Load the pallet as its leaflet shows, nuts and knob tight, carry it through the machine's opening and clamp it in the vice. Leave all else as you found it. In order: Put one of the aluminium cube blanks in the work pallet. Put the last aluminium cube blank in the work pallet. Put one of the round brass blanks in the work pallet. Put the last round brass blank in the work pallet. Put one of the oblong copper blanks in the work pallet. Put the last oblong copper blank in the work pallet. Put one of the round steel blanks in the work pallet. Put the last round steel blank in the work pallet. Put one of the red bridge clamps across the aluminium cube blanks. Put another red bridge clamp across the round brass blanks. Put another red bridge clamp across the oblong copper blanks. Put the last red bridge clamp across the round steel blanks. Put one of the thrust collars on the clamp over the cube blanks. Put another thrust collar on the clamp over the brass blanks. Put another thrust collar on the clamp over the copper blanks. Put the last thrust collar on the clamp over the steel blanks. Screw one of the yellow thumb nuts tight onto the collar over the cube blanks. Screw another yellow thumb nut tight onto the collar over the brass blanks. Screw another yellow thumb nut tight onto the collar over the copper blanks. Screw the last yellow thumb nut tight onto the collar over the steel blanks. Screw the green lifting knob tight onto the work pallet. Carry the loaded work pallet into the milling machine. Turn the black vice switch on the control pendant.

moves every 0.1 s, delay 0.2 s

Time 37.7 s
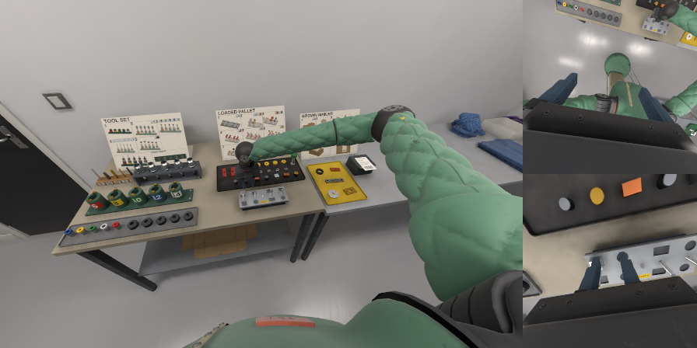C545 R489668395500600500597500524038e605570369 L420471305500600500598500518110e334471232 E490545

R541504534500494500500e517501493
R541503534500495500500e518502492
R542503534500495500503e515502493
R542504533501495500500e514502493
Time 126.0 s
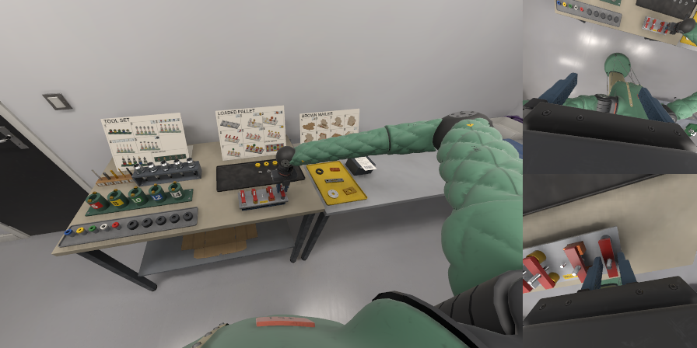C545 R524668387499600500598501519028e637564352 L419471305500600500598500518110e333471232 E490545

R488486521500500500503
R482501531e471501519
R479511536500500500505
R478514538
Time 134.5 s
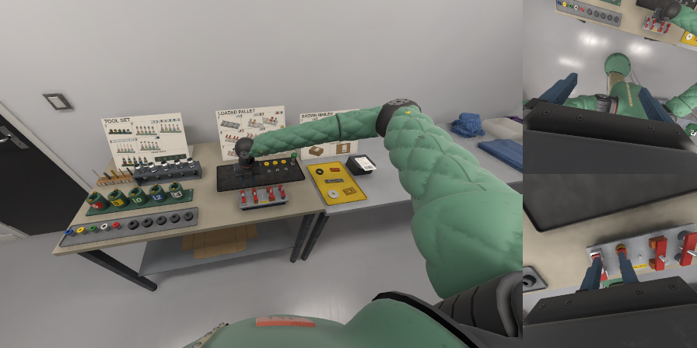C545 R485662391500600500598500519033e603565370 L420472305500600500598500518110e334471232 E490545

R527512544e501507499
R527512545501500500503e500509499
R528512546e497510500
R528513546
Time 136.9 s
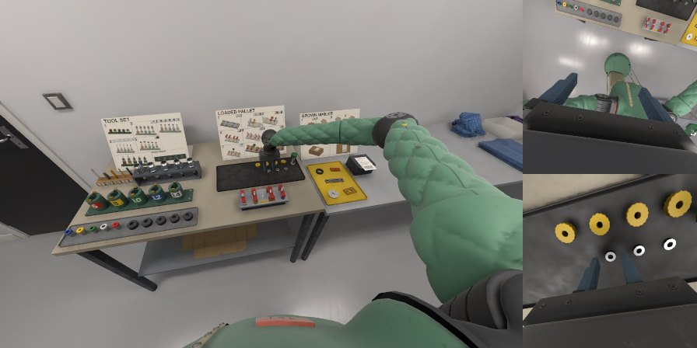C545 R510682435500600500598500519038e605575368 L420471305500600500598500518110e333471231 E490545

hold
R501498499500500500462
hold
hold
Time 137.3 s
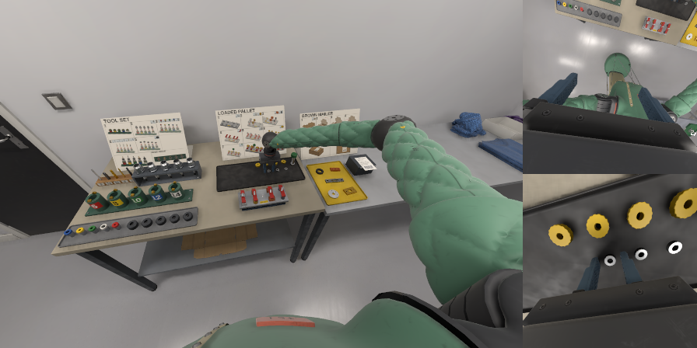C545 R510684435500600500598500519038e604576367 L420471305500600500598500518110e333471231 E490545

hold
R501499499
hold
hold
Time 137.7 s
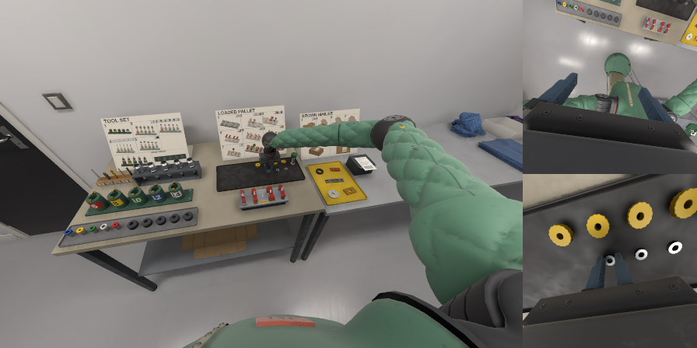C545 R510684435500600500598500519019e604576367 L420471305500600500598500518110e333471231 E490545

R501482499
R500468496
R495469482e505485500
R489481464e502490501
R486485458
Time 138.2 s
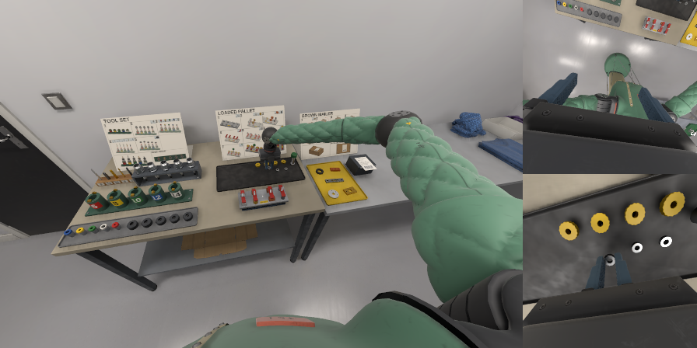C545 R509675432500600500598500519019e607571367 L420471305500600500598500518110e333472231 E490545

R486486456
R486486457
R486486457
R485486456
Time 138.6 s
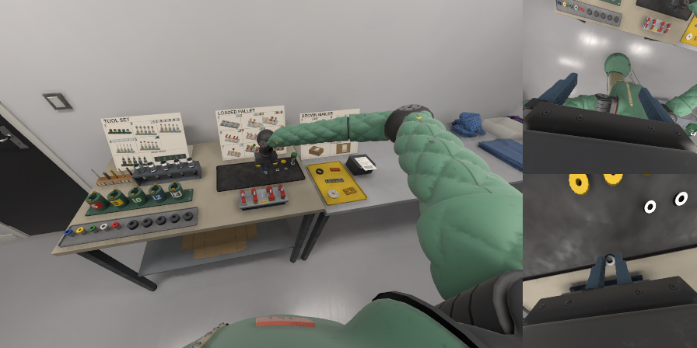C545 R504670417500600500598500519019e610568366 L420471305500600500598500518110e333471231 E490545

R486486457
R486486457e494495503
R487486457
R486486456
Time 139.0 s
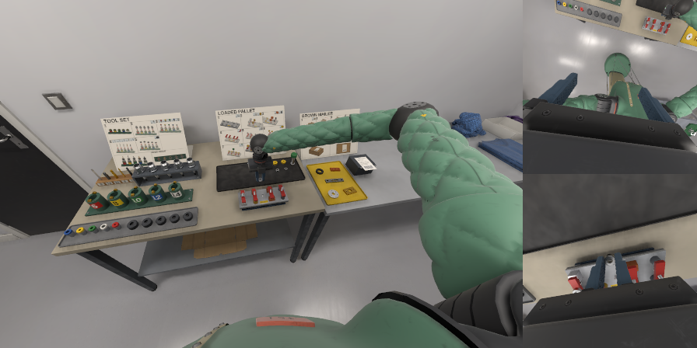C545 R496664396500600500598500519019e612564366 L420471305500600500598500518110e333471231 E490545

R487489461
R492498475
R498506490
R501506498
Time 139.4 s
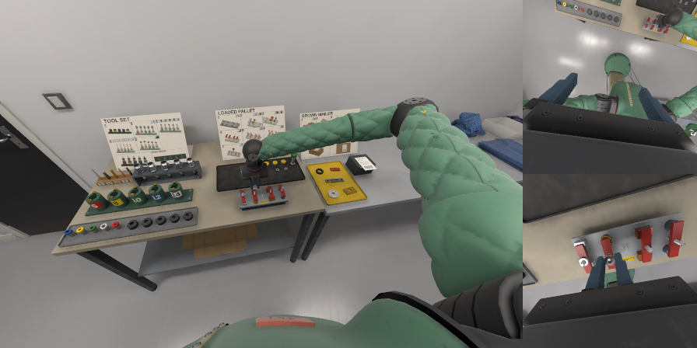C545 R491659382500600500598500519019e611563367 L420471305500600500598500518110e333471232 E490545

R502502500
hold
hold
hold
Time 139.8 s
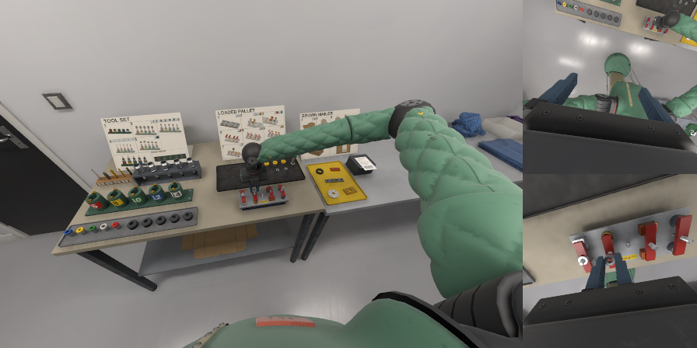C545 R491662381500600500598500519019e610565367 L420471305500600500598500518110e333471231 E490545

hold
hold
R501500499
R501502499
R501503499
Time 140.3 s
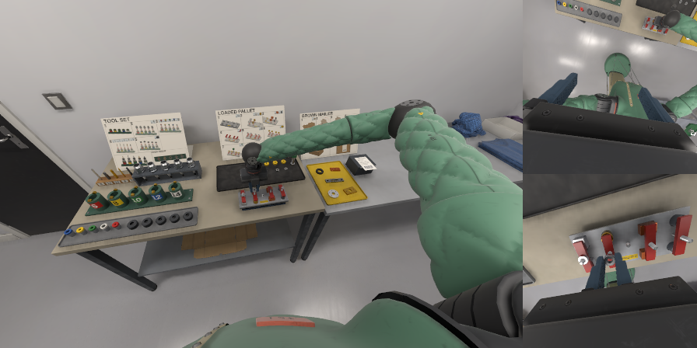C545 R491662381500600500598500519019e610565367 L420471305500600500598500518110e333471232 E490545

R501503499
R501504499
R501504499
R501505499
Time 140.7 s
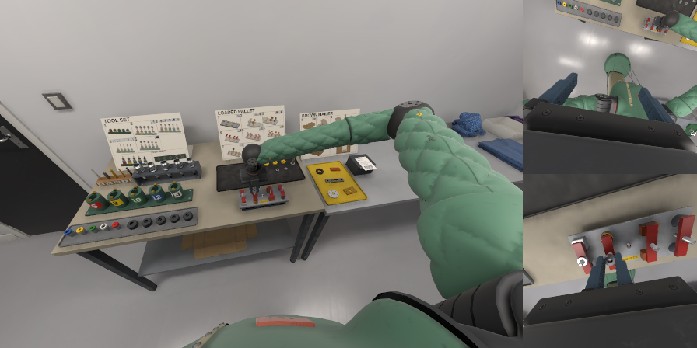C545 R491664380500600500598500519019e609566367 L420471305500600500598500518110e333471232 E490545

R501505499
R501505499
R501504500
R501504499
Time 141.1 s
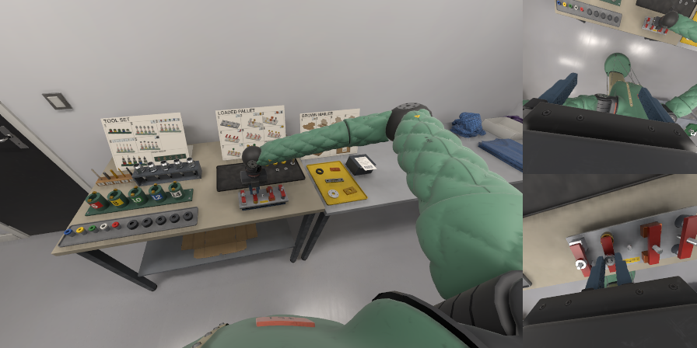C545 R491666381500600500598500519019e609567367 L420471305500600500598500518110e333471232 E490545

hold
hold
hold
R501500500500500500511
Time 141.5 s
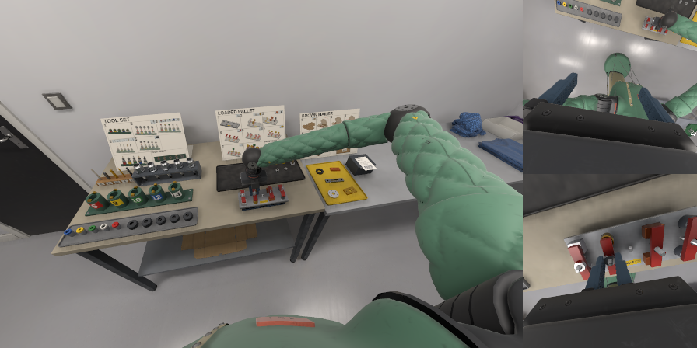C545 R491668381500600500598500519019e609568367 L420471305500600500598500518110e333471232 E490545

hold
hold
hold
R501490499
R502475499e501486501
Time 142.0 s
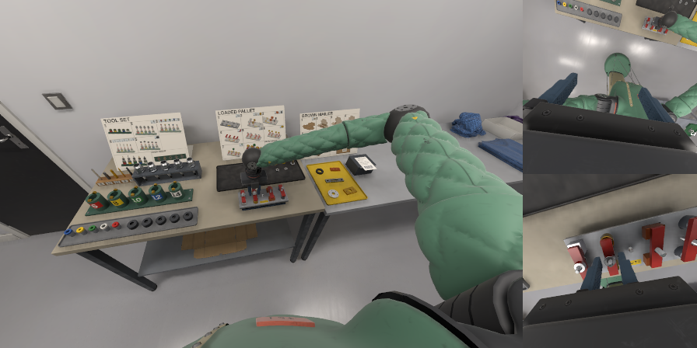C545 R491668381500600500598500519030e609568367 L420471305500600500598500518110e333471232 E490545

R506472506
R513484520
R520498533500500500503
R525508541
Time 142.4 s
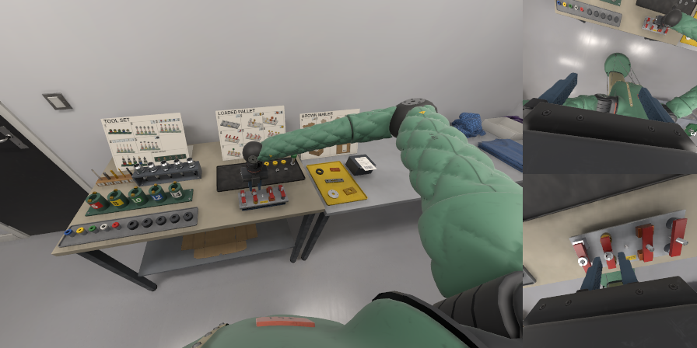C545 R494660385500600500598500519030e612563367 L420471305500600500598499518110e333471232 E490545

R527512545500500500505
R527513545
R527512544
R527511544e499505500
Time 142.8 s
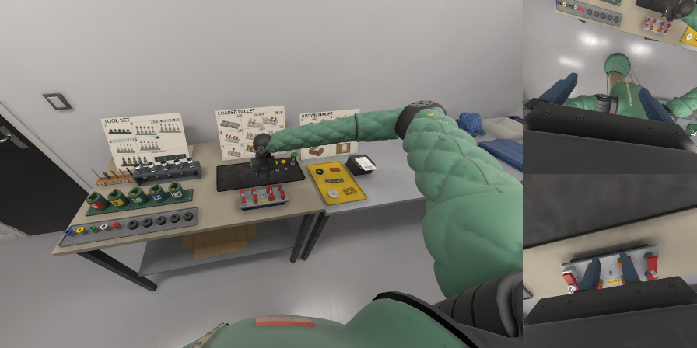C545 R502664401500600499598500519035e615564365 L420471305500600500598500518110e333471232 E490545

R527512545501500500503
R526512545
R527512545
R527512545
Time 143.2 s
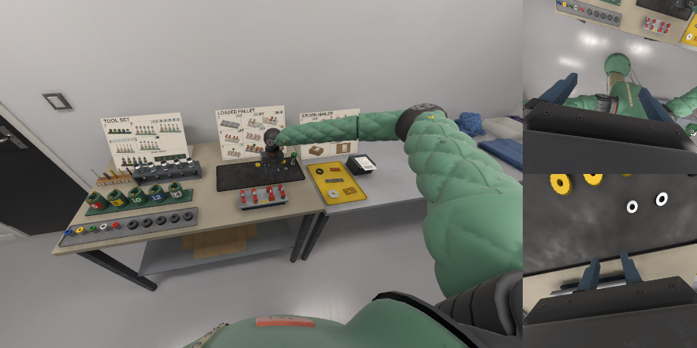C545 R514670421500600499598500519038e617566364 L420471305500600500598500518110e333471231 E490545

R521509534
R510504516
hold
hold
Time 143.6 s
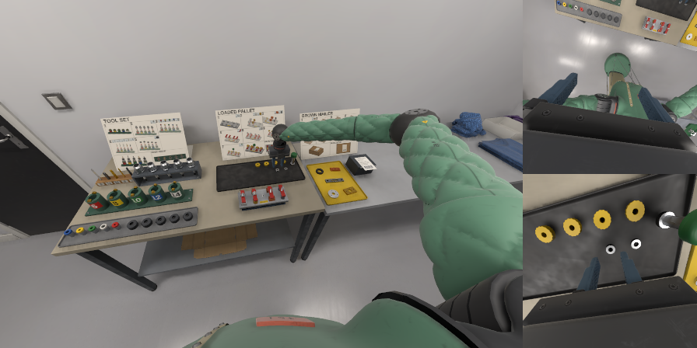C545 R523675438500600499598500519038e614570364 L420471305500600500598500518110e333471231 E490545

hold
hold
R501510499
R501520499
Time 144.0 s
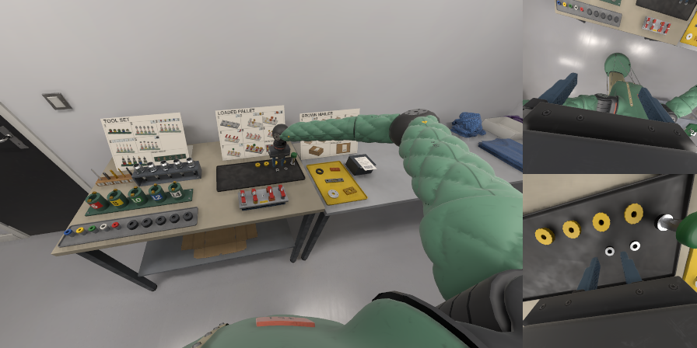C545 R523675438500600500598500519038e615570364 L420471305500600500598500518110e333471231 E490545

R501522499
R500516500
R501508499
R501501499
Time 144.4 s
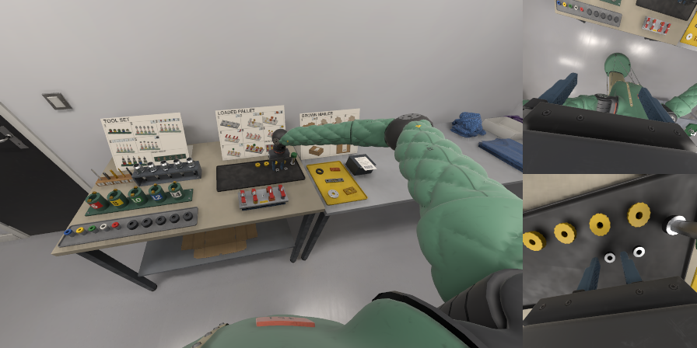C545 R523683438500600500598500519038e612575364 L420471305500600500598500518110e333471231 E490545

hold
R501498499500501500462
R501499499
hold
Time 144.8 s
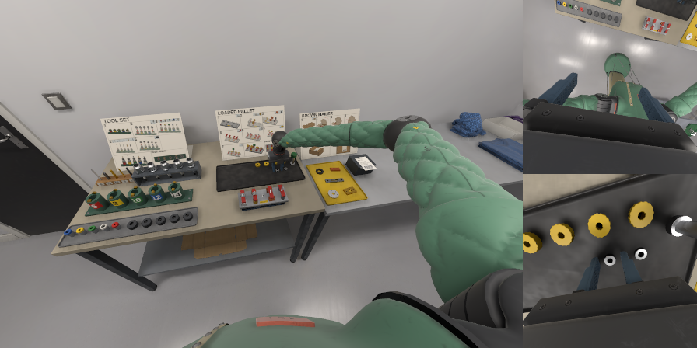C545 R523684438500600500598500519038e612575364 L420471305500600500598500518110e333471231 E490545

hold
hold
hold
R501483499e496493503
R500468496
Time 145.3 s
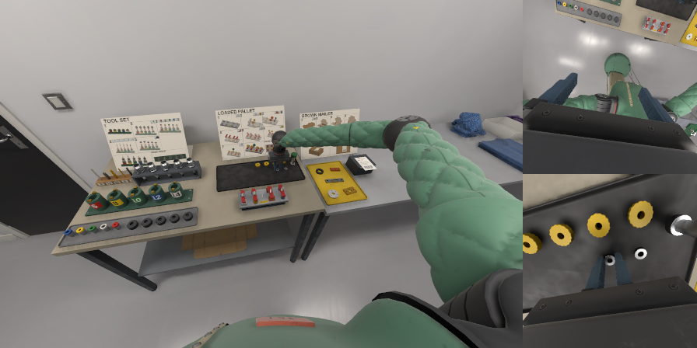C545 R523684438500600500598500518019e612575364 L420471305500600500598500518110e333471231 E490545

R496468479
R491478458
R489482449
R489483448
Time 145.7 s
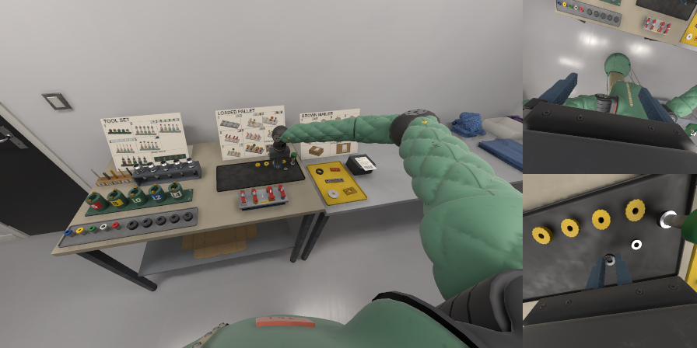C545 R522674432500600500598500518019e618568363 L420471305500600500598500518110e333472231 E490545

R489484449e507493497
R489485449e505493498
R489484449e505493498
R489483449
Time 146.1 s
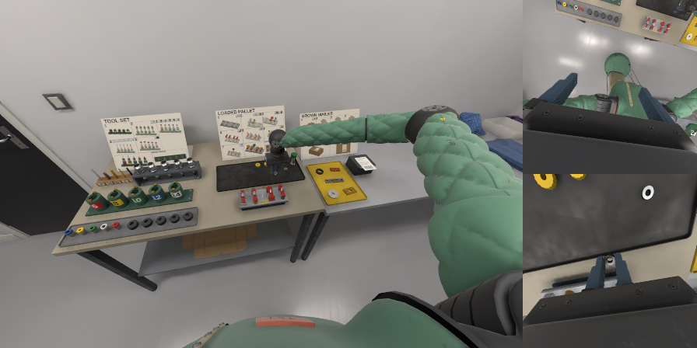C545 R517667411500600500598500518019e624564360 L420471305500600500598500518110e333472232 E490545

R488483449
R490486453
R494496470
R498506489
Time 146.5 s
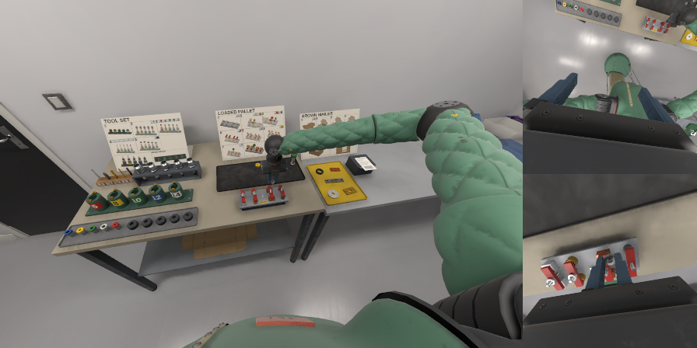C545 R512660389500600500598500519019e627562359 L420471305500600500598500518110e333472232 E490545

R500507499
hold
hold
hold
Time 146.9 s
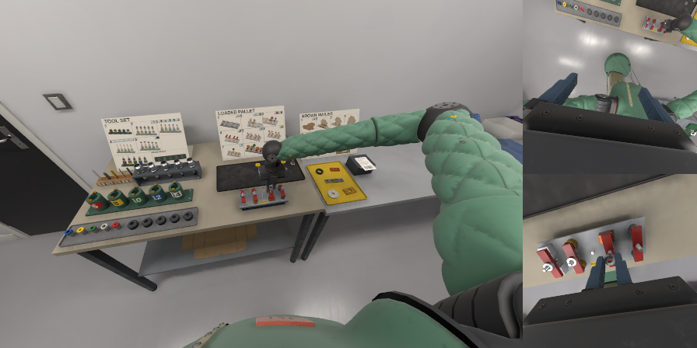C545 R511662385500600500598500518019e626563359 L419471305500600500598500518110e333472232 E490545

hold
hold
R501500499
R501501499
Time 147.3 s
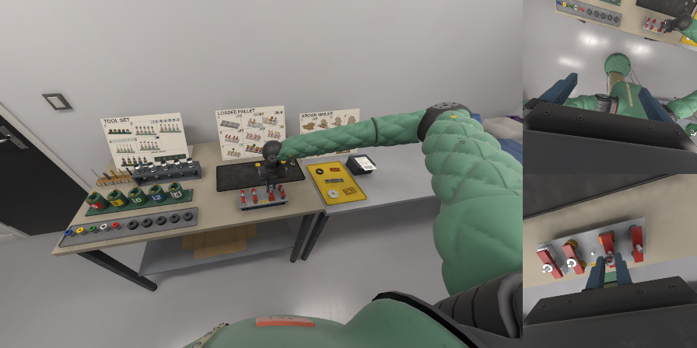C545 R511662384500600500598500518019e627563359 L420471305500600500598500518110e333472232 E490545

R501502499
R501503499
R501503499
R501504499
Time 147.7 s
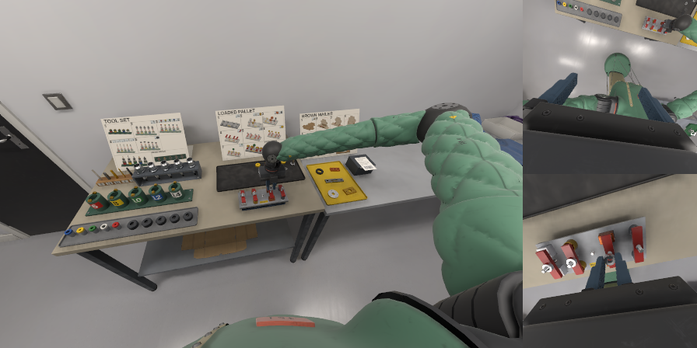C545 R511663384500600500598500518019e626564359 L419471305500600500598500518110e333472232 E490545

R501504499
R501504499
R501504499
R501505499
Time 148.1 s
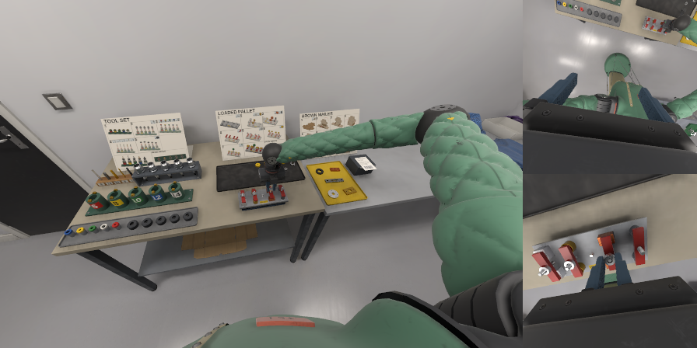C545 R511665384500600500598500518019e626565359 L420471305500600500598500518110e333472232 E490545

R501505499
R501504499
R500502499
hold
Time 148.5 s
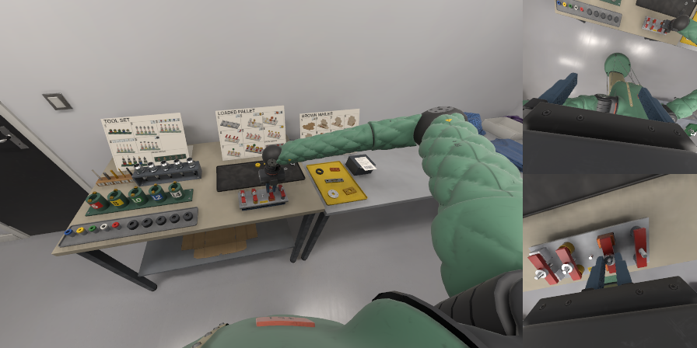C545 R511668384500600500598500518019e626566359 L419471305500600500598500518110e333472232 E490545

R501500499
hold
R501500499500499500511
hold
hold
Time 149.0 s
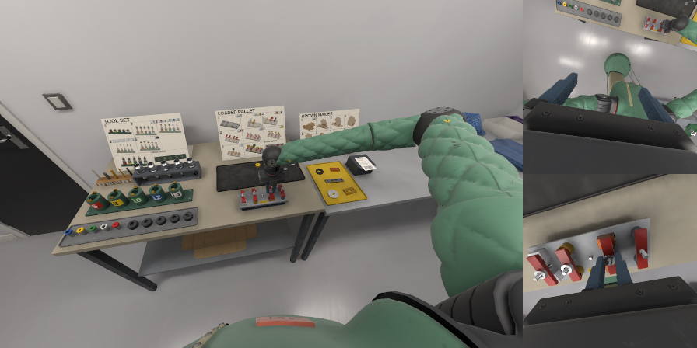C545 R511668384500600500598500518019e626566359 L419471305500600500598500518110e333472232 E490545

hold
R501496499
R501483499e498490502
R502471501
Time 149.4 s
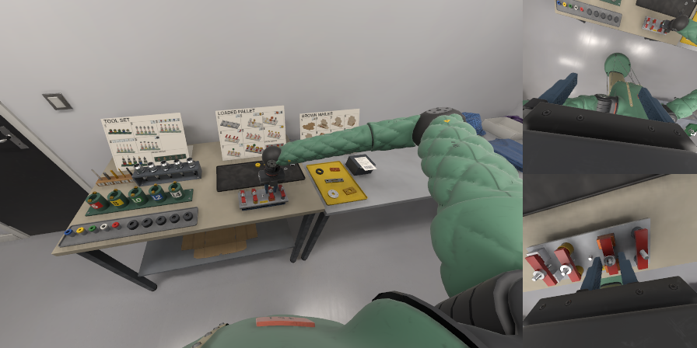C545 R511668384500600500598500519030e626566359 L419471305500600500598500518110e333472232 E490545

R507476513502500500500
R513491525503500501500
R518503537504501501500
R521510543505501501503
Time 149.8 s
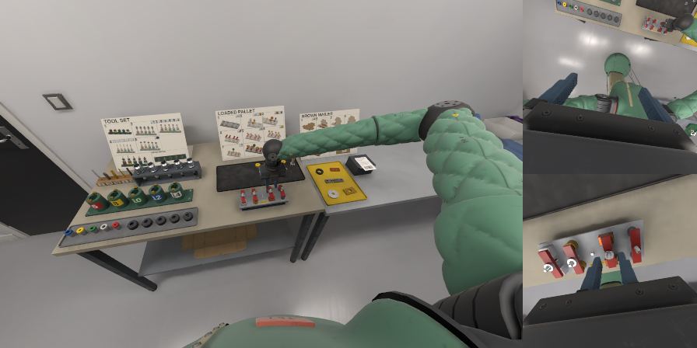C545 R512660387500600501598500519030e627562359 L420472305500600500598500518110e333472232 E490545

R521513544505500501500
R521513544505500501500e498505501
R521511544505500501500
R521510544506500501500
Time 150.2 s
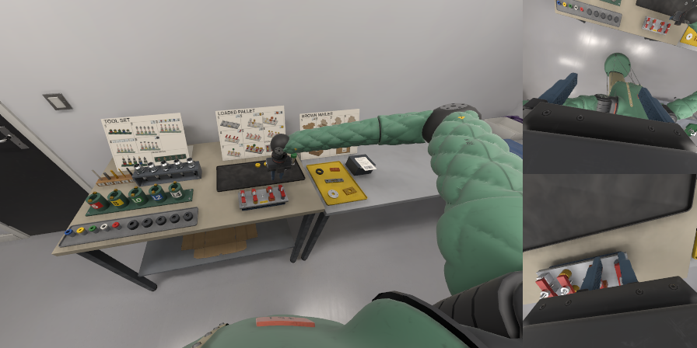C545 R520664405499600507598500519033e630563357 L419472305500600500598500518110e333472232 E490545

R521512543506500501500
R521512544505500501500
R521512544505500501503
R519511540505500501500
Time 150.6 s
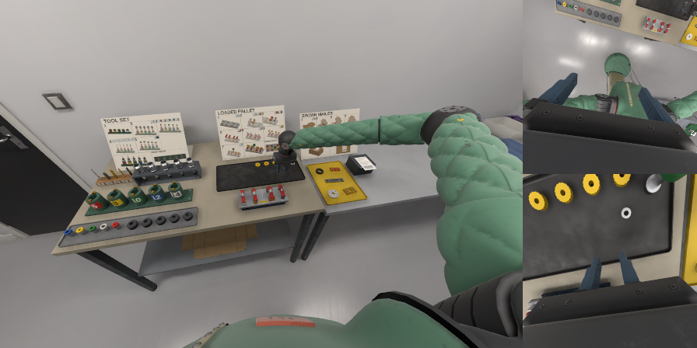C545 R529670427497599515598500519033e630566357 L420471305500600500598500518110e333471232 E490545

R513507526
R504501508502500500500
hold
hold
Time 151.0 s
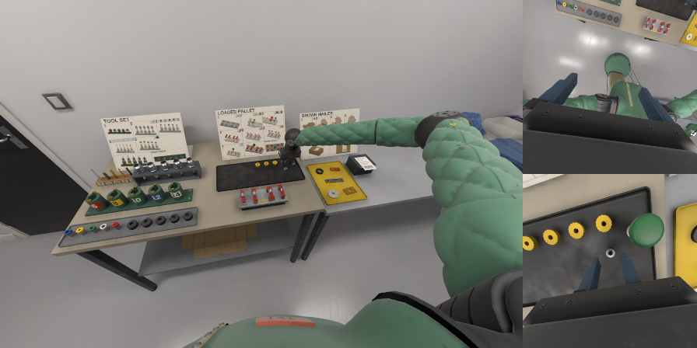C545 R536674440496598519598500519036e629568357 L420471305500600500598500518110e333471231 E490545

hold
hold
R500499500
hold
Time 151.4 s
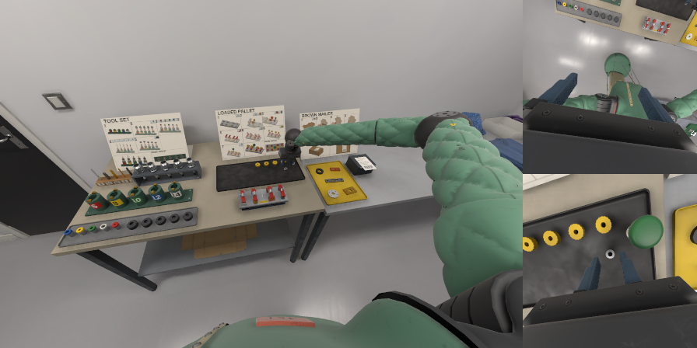C545 R536674440496598520598500519036e629568357 L420471305500600500598500518110e333471231 E490545

hold
hold
hold
R500497498
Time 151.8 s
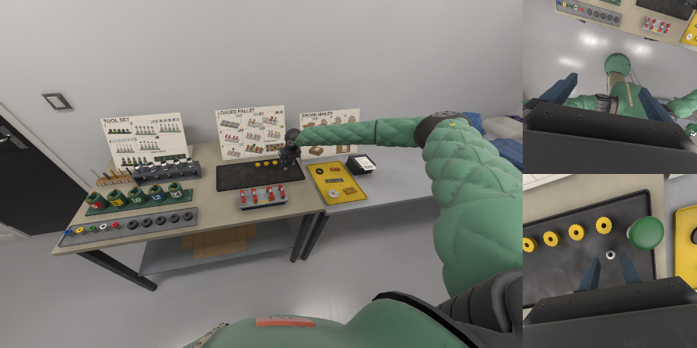C545 R536674440496598520598500519036e629568357 L420471305500600500598500518110e333471231 E490545

hold
hold
hold
R500510499e490506505
R500520499
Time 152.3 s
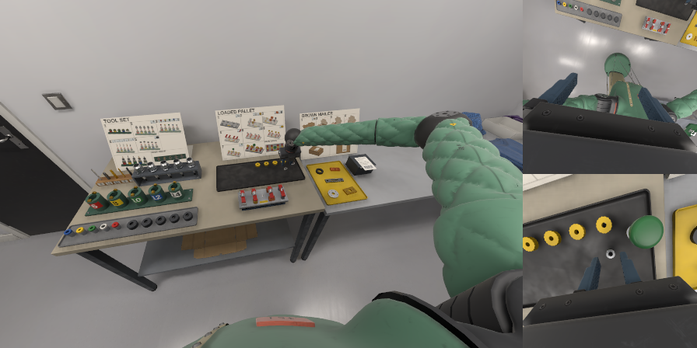C545 R536674440496598520598500519036e629568357 L420471305500600500598500518110e333471231 E490545

R500521499
R501517498
R501508499
hold
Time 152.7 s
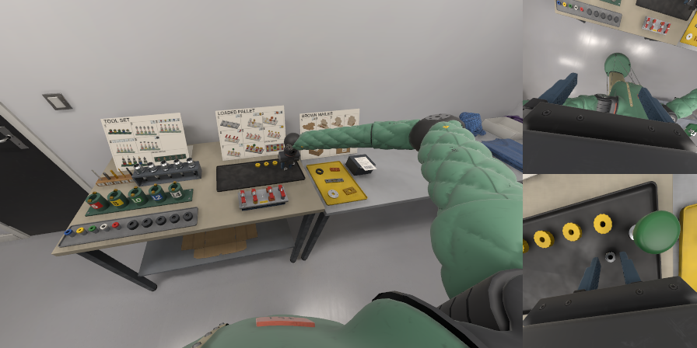C545 R535682440496598520598500519036e626572358 L420471305500600500598500518110e333472231 E490545

hold
R501498498500500500464
hold
R500499499
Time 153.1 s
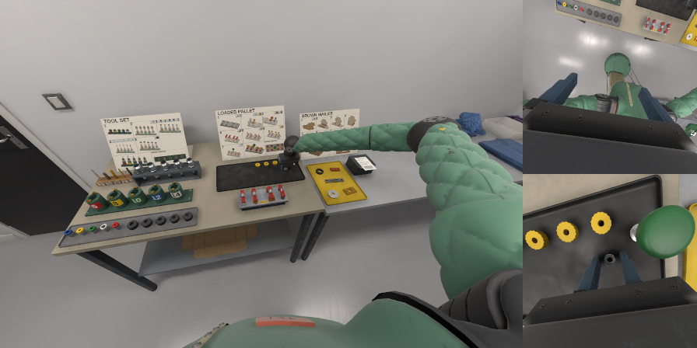C545 R536684440496598520598500519036e626572358 L420471305500600500598500518110e333472231 E490545

hold
hold
hold
hold
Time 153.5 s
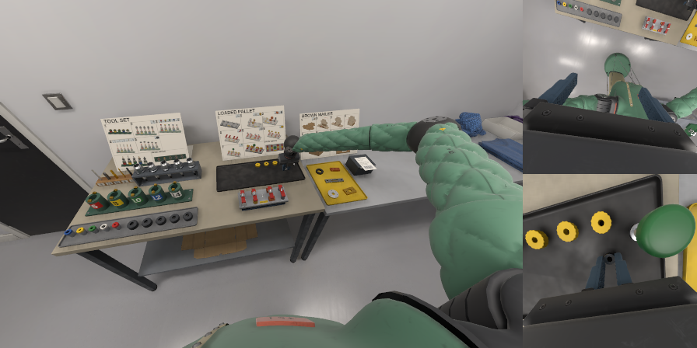C545 R536684440496598520598500519019e626573358 L420471305500600500598500518110e333472231 E490545

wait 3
R501500499
hold
hold
R501483499
R500468497
R497466483
R493473467
R490479455e511491494
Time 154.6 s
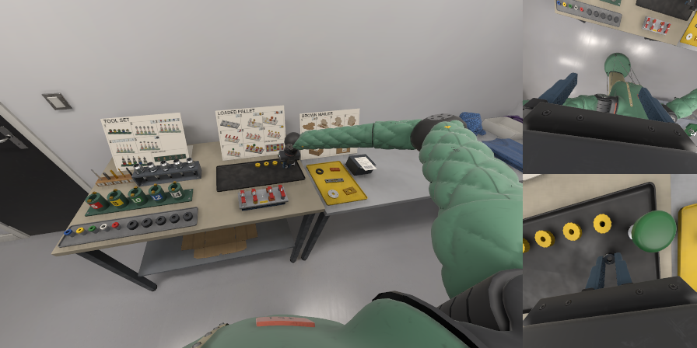C545 R535676439496598520598500519019e630568356 L420471305500600500598500518110e333472231 E490545

R490482450e512491493
R489485447e510493494
R489486446
R488485447
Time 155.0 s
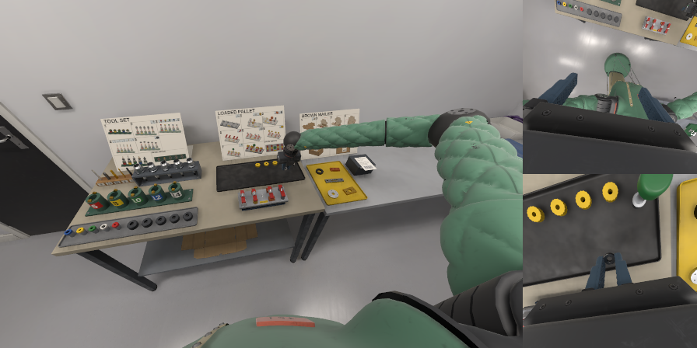C545 R531667420496598521598500519019e637563352 L420471305500600500598500518110e333472232 E490545

R489485447
R489486448
R489487449e501499499
R494497468e499501501
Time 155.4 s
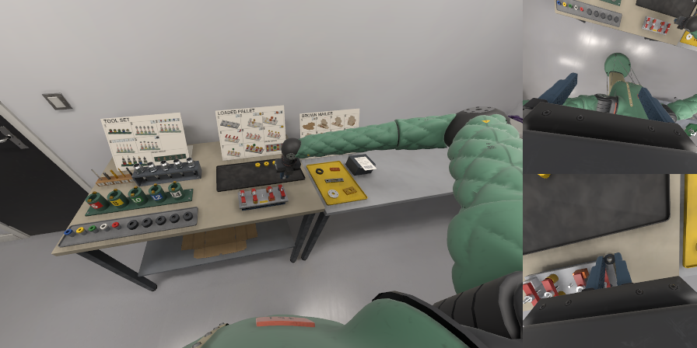C545 R527661398496598521598500519019e642562349 L420471305500600500598500518110e333471232 E490545

R498506489e496504503
R500507498
R500502500
hold
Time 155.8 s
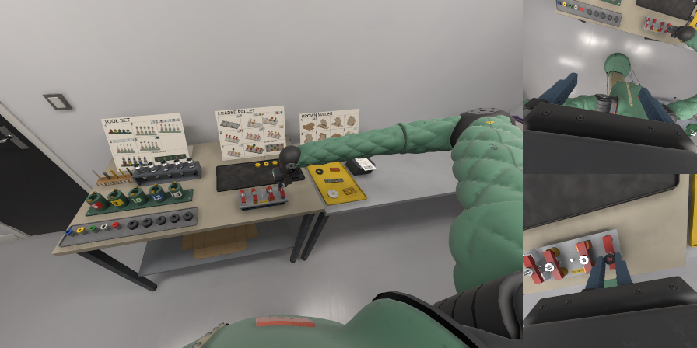C545 R524661387496598520598500519019e641563350 L419471305500600500598500518110e333472232 E490545

hold
hold
hold
R500500499
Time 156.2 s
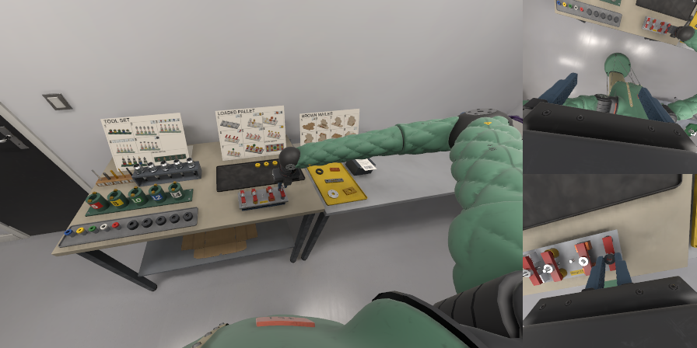C545 R524662387496598520598500519019e642563349 L419472305500600500598500518110e333472232 E490545

R500501500
R501502500
R501503499
R500503499
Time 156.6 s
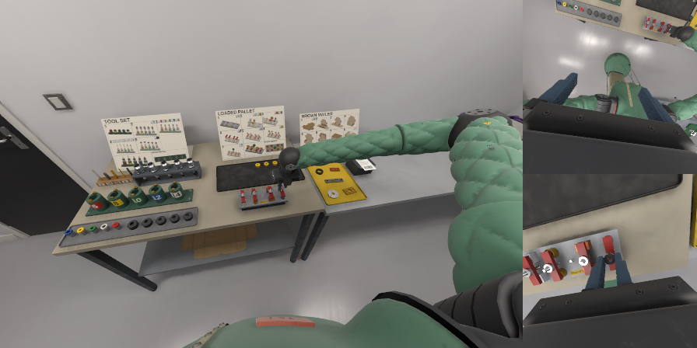C545 R524662387496598520598500519019e641563349 L419471305500600500598500518110e333472232 E490545

R500503499
R501504499
R501505499
R500505499
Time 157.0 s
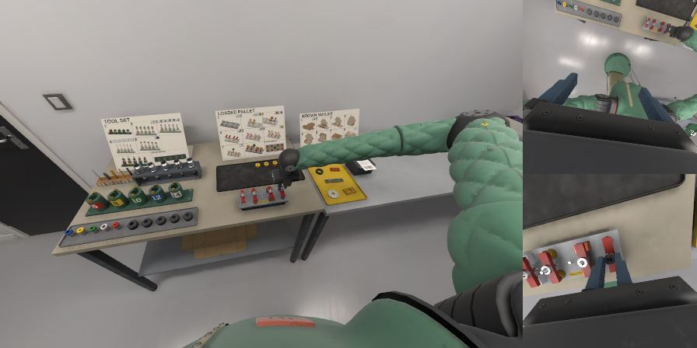C545 R524664387496598520598500519019e641564349 L419472305500600500598500518110e333472232 E490545

R500505498
R500504498
R500504499
R501502499
